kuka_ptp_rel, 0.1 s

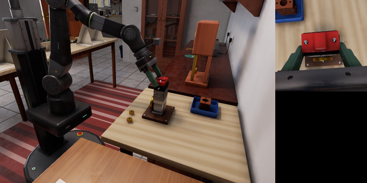R joints -19 20 87 -12 39 20, 623 93 166, 58 6 -81, 11 -99 0, 69. Torso joints 258. Base. Camera 871 -540 448, -43 78 -45, 87 49 2

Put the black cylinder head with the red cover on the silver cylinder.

PTP_REL {A1 0.05, A2 0.13, A3 0.22, A4 -0.05, A5 -0.36, A6 0.04}
GRIP(59.5)
